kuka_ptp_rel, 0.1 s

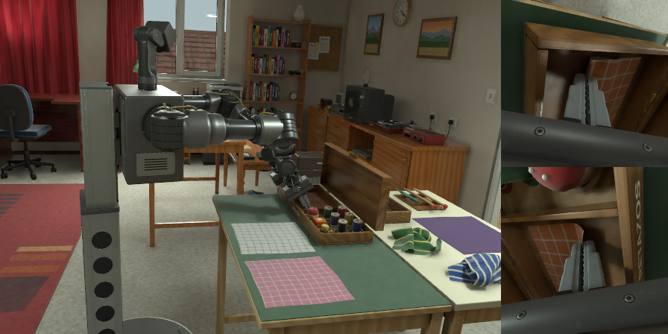R joints 90 -3 -119 68 -59 -21 83, 672 -43 33, 52 -8 -85, -84 14 -52, 2. L joints 92 16 -124 77 -39 -17 53, 705 149 33, 52 -8 -85, 84 -14 53, 2. Torso joints 698. Base. Camera -171 -1456 642, 37 89 -27, 93 -37 5

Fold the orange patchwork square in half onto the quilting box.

R: GRIP(3.0)
L: GRIP(5.0)
